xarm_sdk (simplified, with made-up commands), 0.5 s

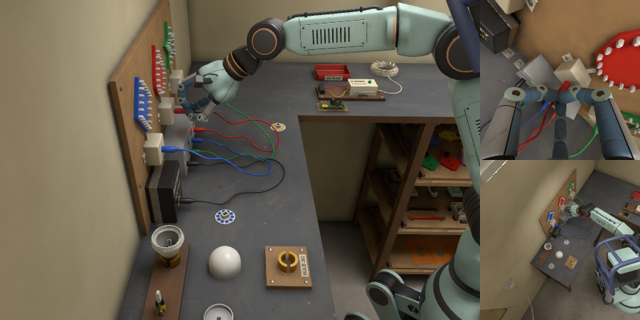R 616 285 1000, 59 40 -70, 77 -53 35, 1, tips 0 -10 133, 5 2 130, -7 6 133. Base. Camera 11 798 1452, 52 -60 -60, -76 -65 0
arm.set_servo_cartesian([615.7, 285.3, 999.6, 153.2, -38.6, 73.0])
arm.set_gripper_position(4)
arm.move_thumb(0.0, -9.9, 132.6)
arm.move_index(5.2, 2.3, 130.2)
arm.move_middle(-7.5, 5.5, 133.4)
base.move(0.0, 0.0, 0.0)

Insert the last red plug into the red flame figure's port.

arm.set_servo_cartesian([624.2, 291.8, 998.5, 152.9, -39.1, 73.2])
arm.set_gripper_position(6)
arm.move_thumb(0.0, 3.6, 123.2)
arm.move_index(-8.8, -4.6, 118.2)
arm.move_middle(10.6, -6.5, 116.4)
